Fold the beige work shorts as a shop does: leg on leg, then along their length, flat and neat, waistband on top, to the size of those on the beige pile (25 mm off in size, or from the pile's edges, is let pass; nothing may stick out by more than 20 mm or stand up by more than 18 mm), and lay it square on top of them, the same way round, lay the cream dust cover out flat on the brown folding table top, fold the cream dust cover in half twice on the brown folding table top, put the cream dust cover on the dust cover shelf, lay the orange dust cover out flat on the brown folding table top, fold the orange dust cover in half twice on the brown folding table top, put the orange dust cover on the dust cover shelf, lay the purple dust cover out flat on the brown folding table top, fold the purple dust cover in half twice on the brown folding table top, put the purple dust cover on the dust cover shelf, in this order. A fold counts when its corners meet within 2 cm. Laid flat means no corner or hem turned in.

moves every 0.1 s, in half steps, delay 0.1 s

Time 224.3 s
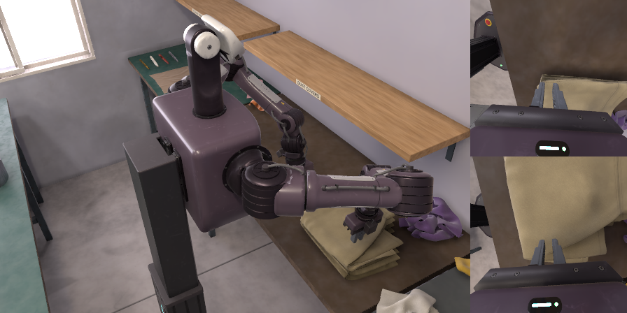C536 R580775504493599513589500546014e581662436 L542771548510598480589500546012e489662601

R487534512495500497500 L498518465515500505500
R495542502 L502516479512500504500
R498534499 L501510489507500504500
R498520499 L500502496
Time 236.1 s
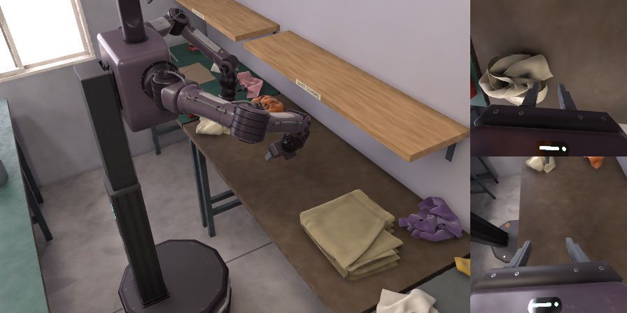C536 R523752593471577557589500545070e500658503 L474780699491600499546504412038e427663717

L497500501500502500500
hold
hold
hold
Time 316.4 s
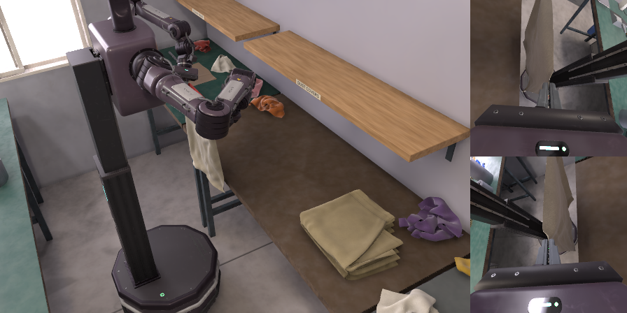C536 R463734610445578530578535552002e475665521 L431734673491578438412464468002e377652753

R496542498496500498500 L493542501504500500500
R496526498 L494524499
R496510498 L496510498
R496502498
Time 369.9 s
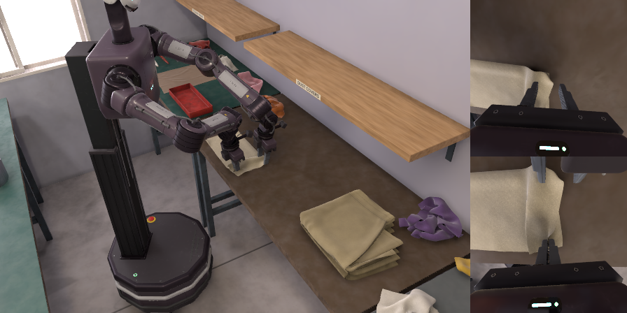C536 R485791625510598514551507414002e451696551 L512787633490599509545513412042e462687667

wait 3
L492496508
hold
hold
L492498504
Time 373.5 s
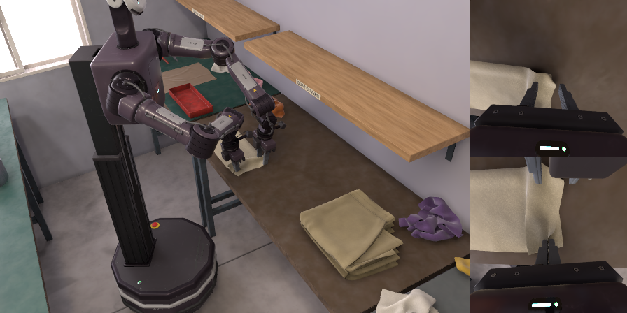C536 R485792625510599514551506414002e461699547 L511788635490599510544513411042e477681677

L498502502
R498502500 L498506502
R500504500 L498510502502500500500
R500506500 L500514502
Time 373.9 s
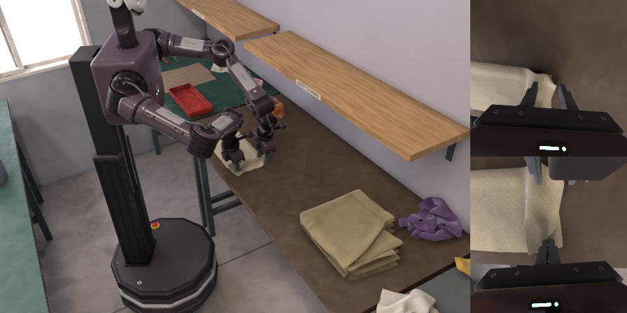C536 R485792625510599514551506414002e461700547 L512790635490599510544514411042e476682676

R500506500500498500500 L500516504502500500500
R500508498 L500516504
L498512502502500500500
R498506498 L498506502
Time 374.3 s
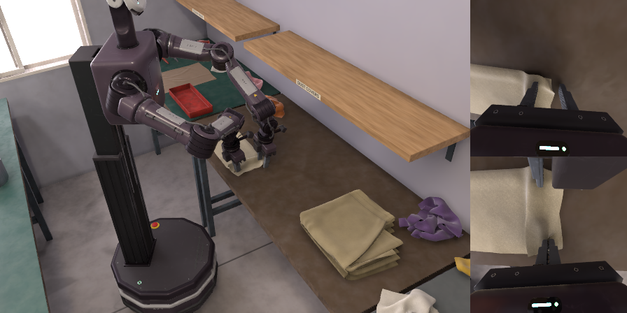C536 R485793625510598514552507415002e461700547 L512793635490599512544515412042e475685673

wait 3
L498502502500500500496
hold
hold
L498504502502500500506
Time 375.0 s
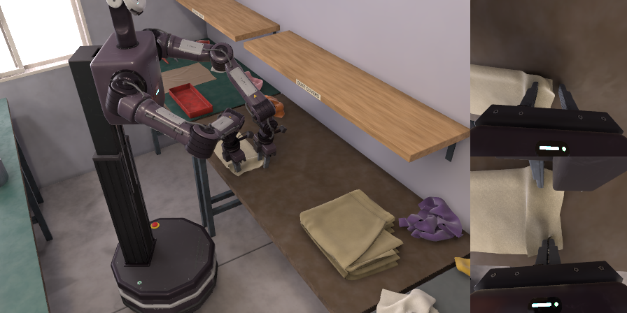C536 R485793625511598514552507415002e461700547 L512793635490599512544515412042e475685673

hold
L498502504500500500500
L496502504500500500495
L496502506
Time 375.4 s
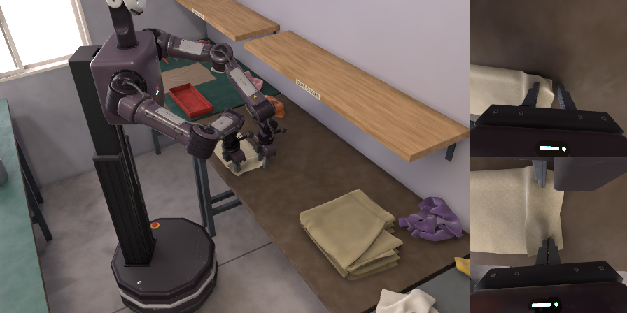C536 R485793625511598514552507415002e461700547 L512793635490599512544515412033e475685673

L494502508500500500496
L494502510
L494502510502500502495
L492502510
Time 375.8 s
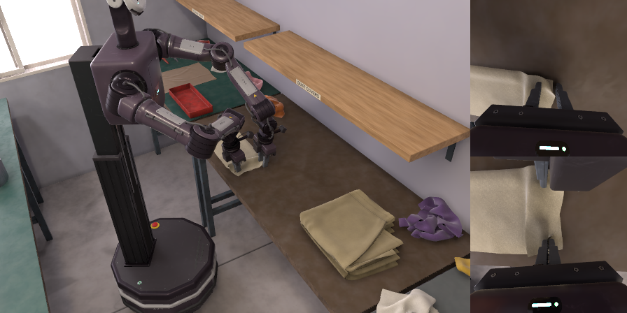C536 R485793625511598514552507415002e461700547 L512794636490599512544515411024e476685674

L492502508500500500493
L492502510
L492502510502500500496
L492500510
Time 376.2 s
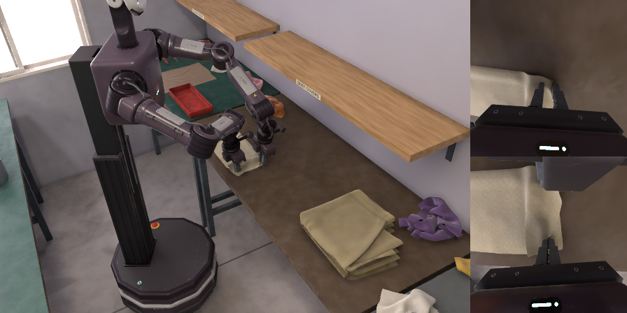C536 R485793625511598514552507415002e461700547 L511794637490599512544515411014e476685676

L492500508500500502495
L494500506
L494502506500500500497
L496502506
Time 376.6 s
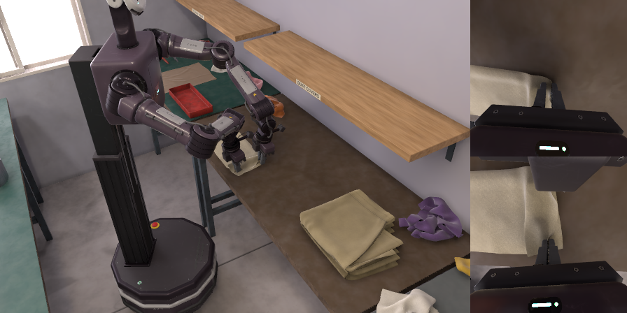C536 R485793625511598514552507415002e461700547 L511794638490599512544515411009e476684677

L496502506
L496502508
hold
hold
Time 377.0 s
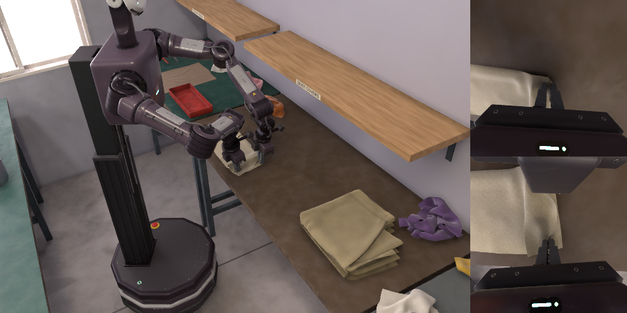C536 R485793625511598514552507415002e461700547 L510793639490599512544515411007e476684678

hold
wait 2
R496504496 L500498502
R496504494 L502494500
R496504492 L502490496
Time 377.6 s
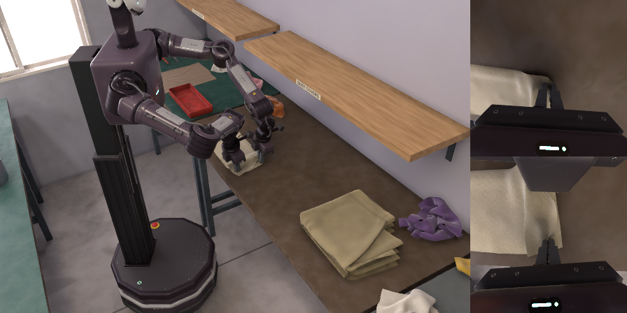C536 R485793625511598514552507415002e461700547 L510793639490599512544516411006e477684678

R494504490498502502500 L504488494
R493504486498504502500 L504490490
R491504484500506500500 L505494488500500500495
R491504484500508500500 L505496488
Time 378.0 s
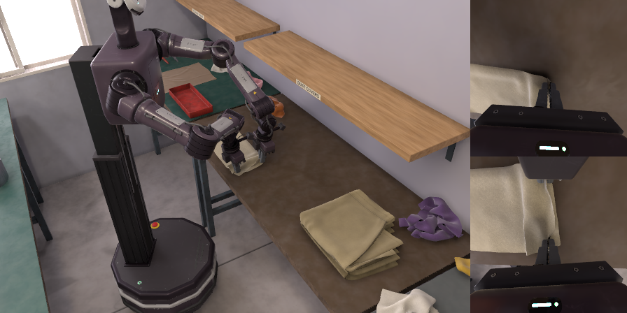C536 R484793623511598514550507414002e460700545 L512791637490599512544515412005e476683676

R493504484498508500500 L504496490
R493504488 L502496494
R494504494498502500500
R496504496 L500500500
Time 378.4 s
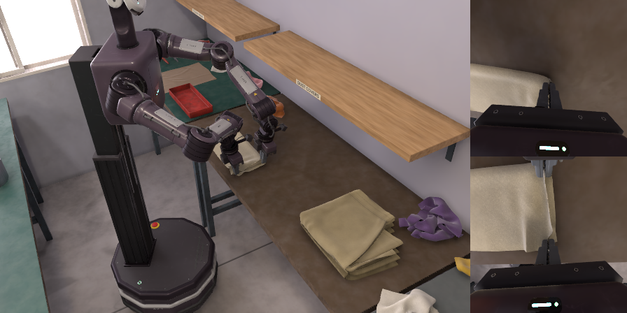C536 R484793621512598514546507412002e459700543 L512791635490599512544516412002e476684674

hold
hold
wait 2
R498500498500500504500 L498500502500500498514
R498498500502498504500 L498500502500500498516
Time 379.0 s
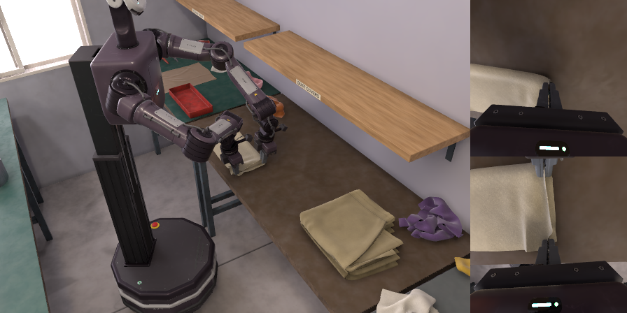C536 R484793621511598514546508412002e459700543 L513791635490599512544516412002e476684673

R500494504506496506500 L500498500
R502490510510494508500 L500498498500500500525
R505490514512492509500 L500498496
R505492516515492511500 L500496496500500500514
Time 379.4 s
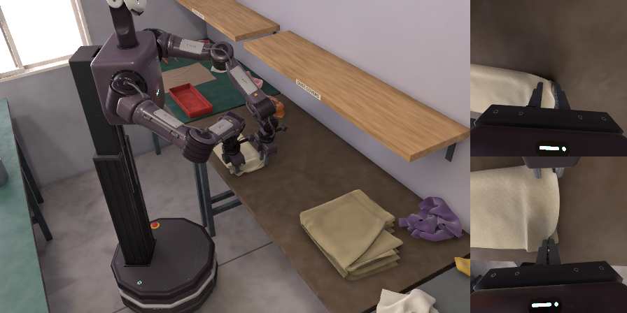C536 R485791623504598521550516415002e458700542 L513791634490599512544516412027e475684672

R505496516515492513500 L500496496
R503500514513494513500 L498498496
R503498512508496510500 L498498496
R500498508506496506500 L500496498498498500507
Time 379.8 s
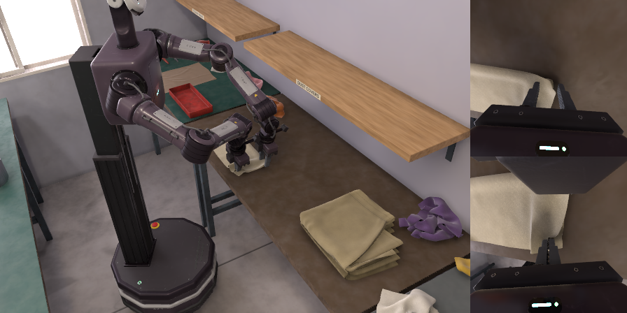C536 R486791625494595530551529419002e458700542 L514791633490599512544516412037e475684671

R498504504 L498488500496498498500
R498508502 L496478500494500496507
R498510502 L496472502492500496500
R498508502 L498474502492500496500
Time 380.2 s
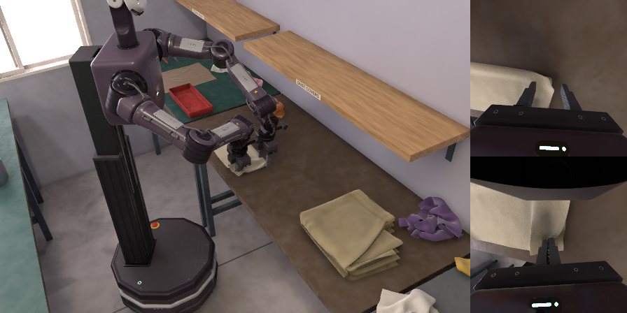C536 R486793626493595532552531420002e458701542 L514787632492599508545511411051e477681677

R498504502 L498484502
hold
R496502498500502500500
R494502494
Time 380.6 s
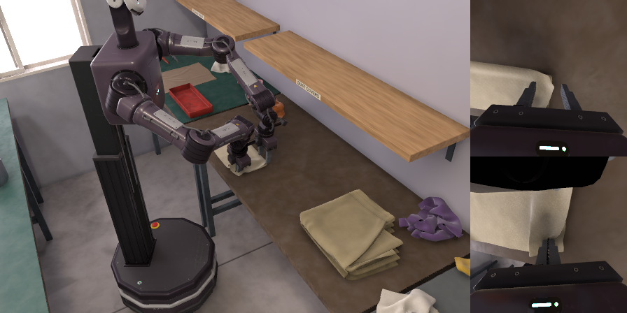C536 R486793626493595532551531420002e458701542 L514785632493600506545509411051e477679679

R492502490500504500500
R491502488
R491502486498504500500 L496498500
R491502486498506500500
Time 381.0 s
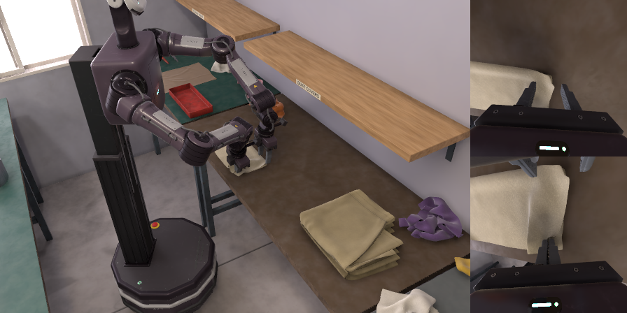C536 R485793624494594532549531419002e456701540 L514785632493600506545509411051e477680679

R491502486
R491502486498504500500
R492502490
R494502494500502502500
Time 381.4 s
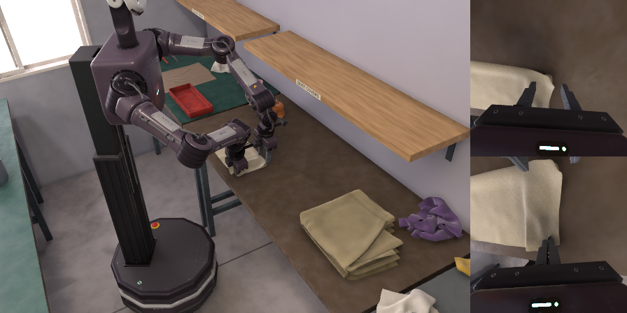C536 R484793622495595532547531417002e455701537 L514785632493600506545509411051e477679679

hold
R496502498498502500500
hold
hold
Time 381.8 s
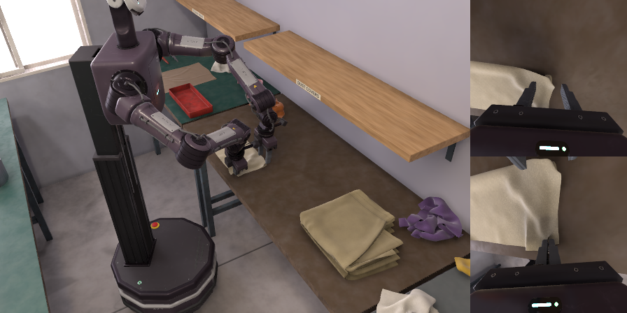C536 R484793621495594532546531417002e454702537 L514785632493600506545509411051e477679679

hold
hold
L498500500
L500500500
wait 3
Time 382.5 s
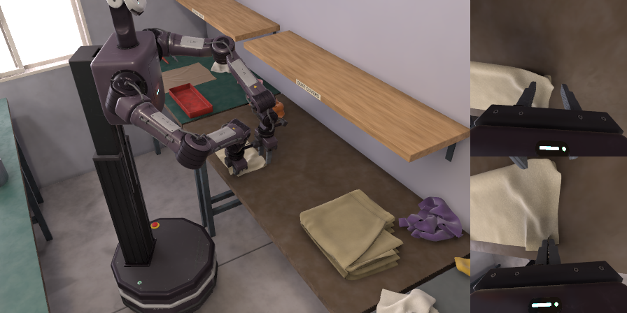C536 R484793621495594532546531417002e454702537 L514785632493600506545509411051e477680678

R496504498
hold
R496506498
R496508498e506496506
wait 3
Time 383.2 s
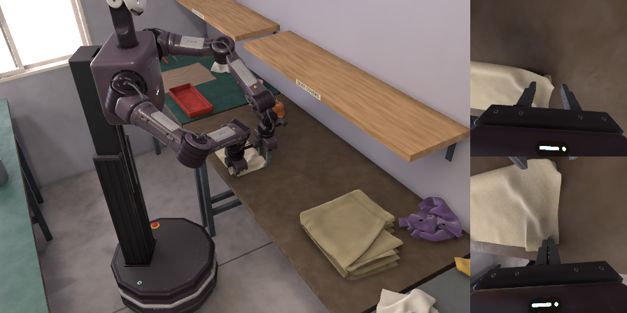C536 R484793621495594533546531417002e455701537 L514785632493600506545509411051e477680678

R496504498
R496502498
R498498502
R498494504
R500492508
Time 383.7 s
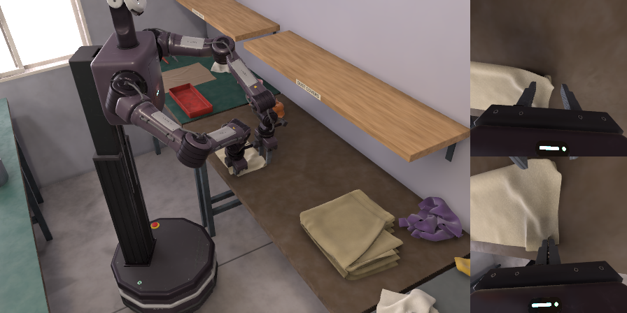C536 R484793622495595532546531417002e455701538 L514785632493600506545509411051e477680678

R503492512498498498500
R505494514494494496500
R505498512492490494500
R502498510492492496500
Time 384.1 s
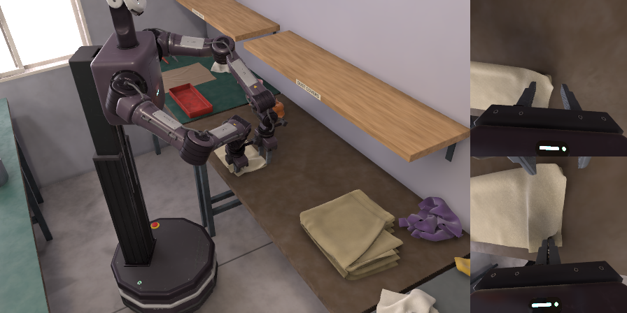C536 R485792624496596528550527418002e458700541 L514785632493600506545509411051e477680678

R500498506494496498508
R498498504498498498500
hold
hold
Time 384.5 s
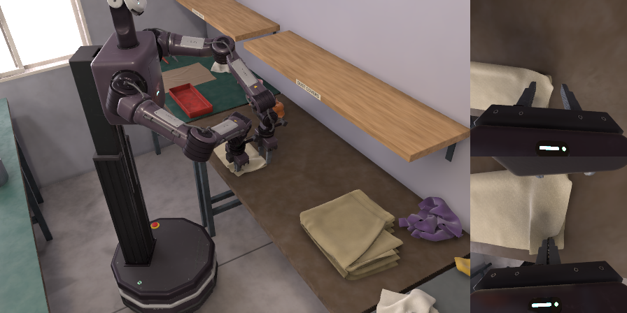C536 R485792625496596526552524418002e459700543 L514785632493600506545509411051e477680678

R498500500
hold
R498500500500500500508
R500498498
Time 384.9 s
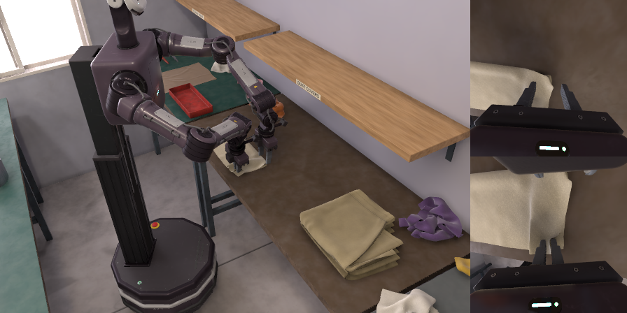C536 R485792625496596526552524418018e459700543 L514785632493600506545509411051e477680678

R500496496500500500509
R502494496
R502496496500500500509
R502496496
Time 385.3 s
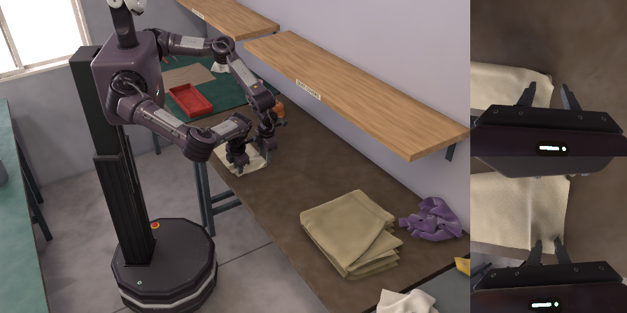C536 R486791624496596526552524418036e459699542 L514785632493600506545509411051e477680678

R502496496
R502494496
R502494494498500498504
R502492496496502494500
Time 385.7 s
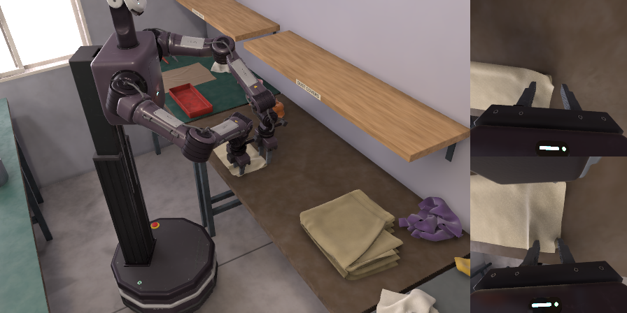C536 R487790622497597526552524418040e459699541 L514785632493600506545509411051e477680678

R500488498496504490500
R500480496491506484500
R502476494489506482500
R500482496491506484500
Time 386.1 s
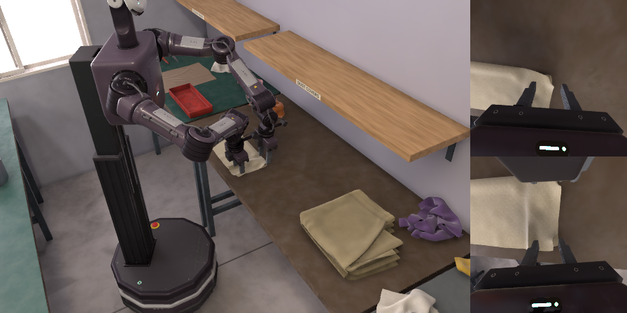C536 R487787621508598520551514415040e459697540 L514785632493600506545509411051e477680678

R500488498494504490500
hold
hold
hold
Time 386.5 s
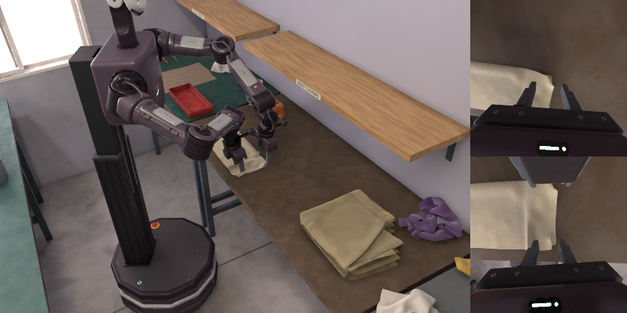C536 R487785621512598517550509414040e459696541 L514785632493600506545509411051e477680678

hold
hold
R496500500
hold
hold
R498498502
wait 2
R498500504504500502500
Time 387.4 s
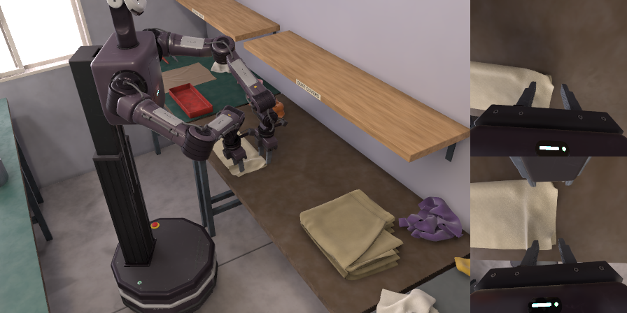C536 R487786621512598517550509414040e459697541 L514785632493600506545509411051e477680678

R498502508508498506500
R500504510515496511500
R501506512519496515500
R501512514519496513500
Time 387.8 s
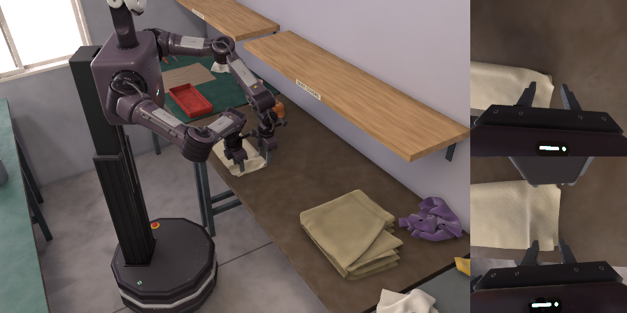C536 R487786622507597523550517415040e458697539 L514785632493600506545509411051e477680678

R499516512515496511500
R498518508508498508500
R496518506
R496514504
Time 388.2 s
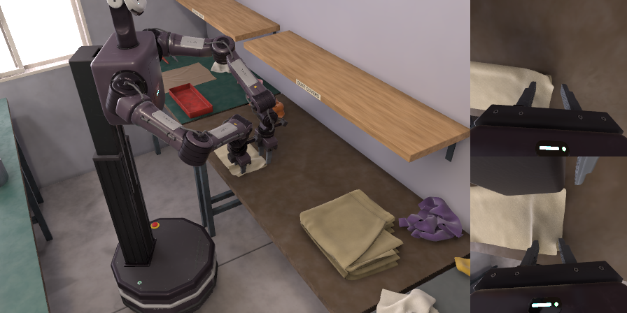C536 R488790624498594534550531419040e456701539 L514785632493600506545509411051e477680678

R498508502
R498504500
hold
R496504498
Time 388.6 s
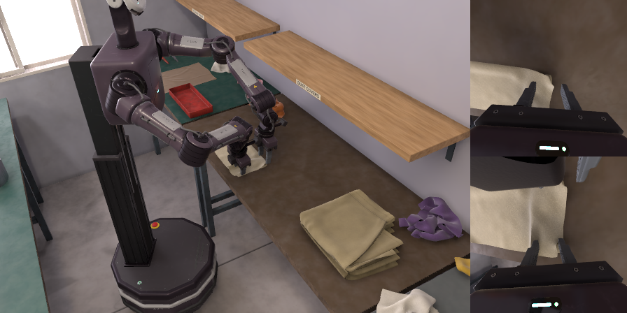C536 R487792625498594534550530419039e456701539 L514785632493600506545509411051e477680678

R494504496
R490504492
R488504491500500500500e498496494
R485504489
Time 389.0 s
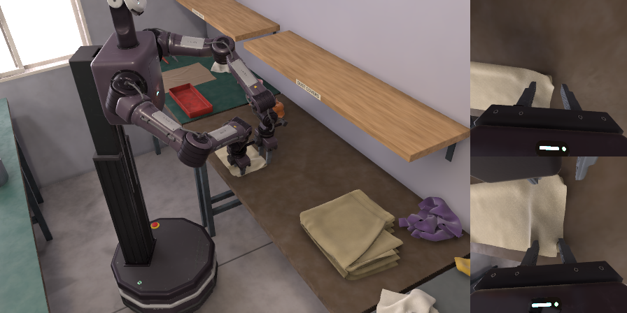C536 R487792624498594534550530419039e455700538 L514785632493600506545509411051e477680678

R485504489
R488504491
hold
R494500496
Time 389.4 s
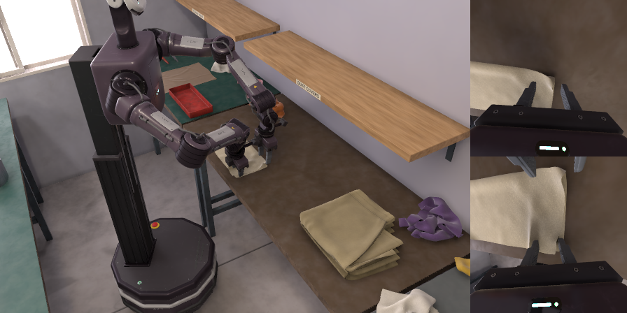C536 R485792622499594535551531419039e454700536 L514785632493600506545509411051e477680678

R496496494
R498488494
R500480494496502498500
R502480494490504492500
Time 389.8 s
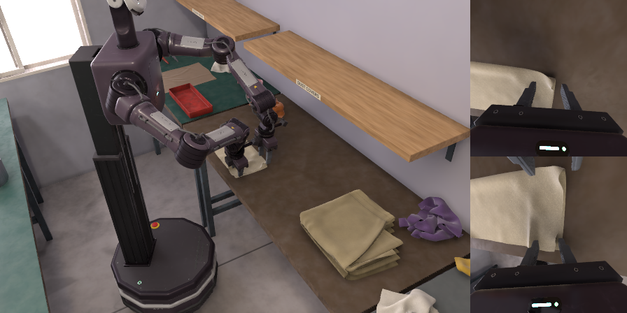C536 R485789621499594533550529419040e454699535 L514785632493600506545509411051e477680678

R504484492483506487500
R502488492481508485500
R502492494481508487500
R500494496486506491500
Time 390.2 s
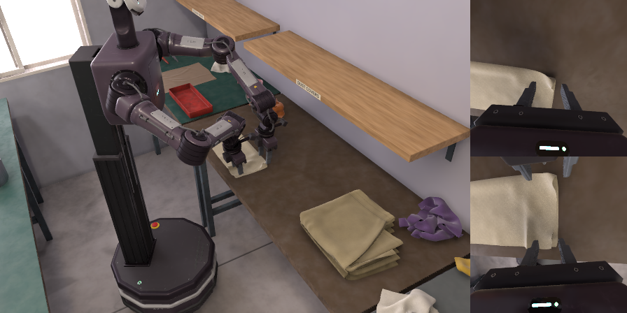C536 R486787619510597520548513413040e456697537 L514785632493600506545509411051e477680678

R500496498492504494500
hold
R498500500498500498500
hold
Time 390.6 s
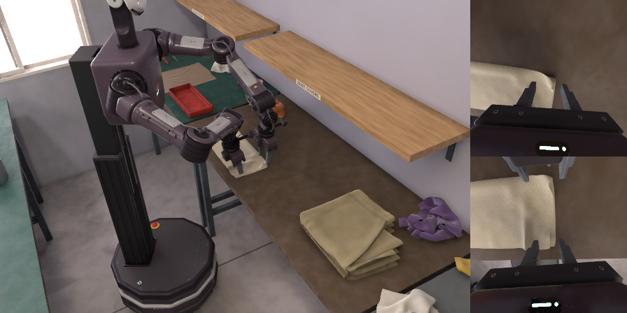C536 R486787618513598516546509412040e457697539 L514785632493600506545509411051e477680678

R498498502
hold
R498502500 L494502500
R498504500 L492506498500500500494
R498508498 L488514497500500502500
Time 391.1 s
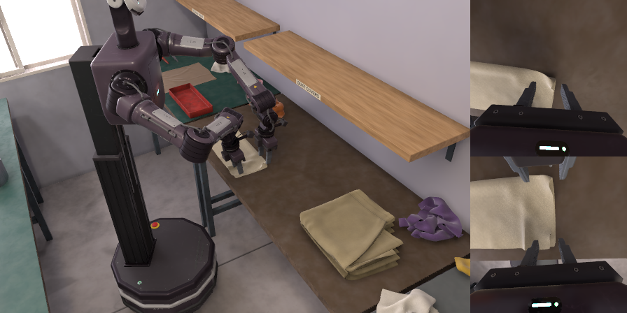C536 R486787618513598516546508412040e457697539 L514785632493600506545509411051e477680678

R498512498 L488518497500500502490
R498516500 L490520496
R496516500 L492520498
R498518502 L494522500
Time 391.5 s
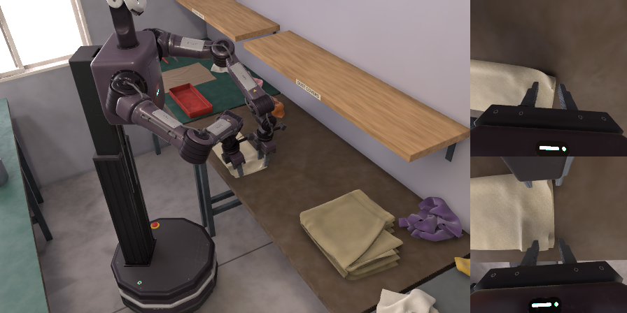C536 R486790618513598516546508412040e457699539 L512790631491599506545510411041e476683676

R500518502 L496522502500500500500
R498514502 L496516502
R498510502e504498504 L498508502
L498506502
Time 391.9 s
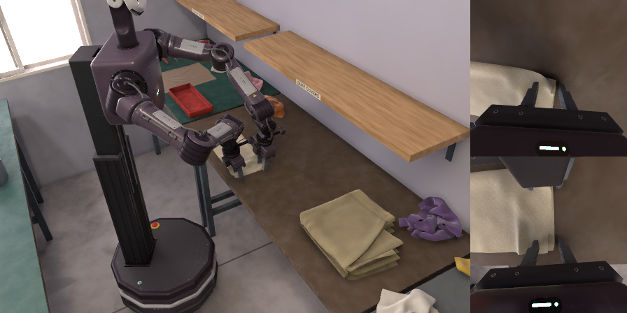C536 R486793618513598516546508412040e457700540 L511794631491599507545510411040e476686675

hold
L498506502500500502500
hold
hold
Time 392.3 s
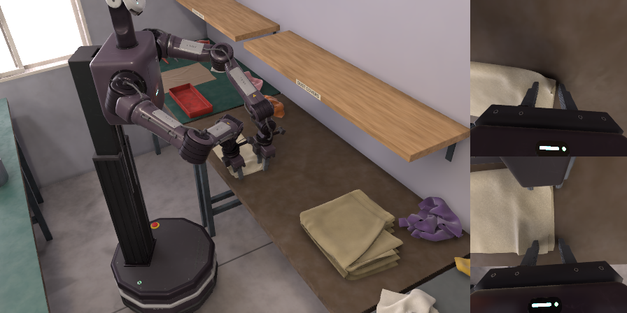C536 R486794618514598516546508412040e457700540 L511794631491599506545509411040e476686675

R498504500502500502496 L498506502502500500496
R498506502502500502491 L498506502502500502491
R496506502502500502500 L496508504
R496506504504498502487 L496508506502500502487
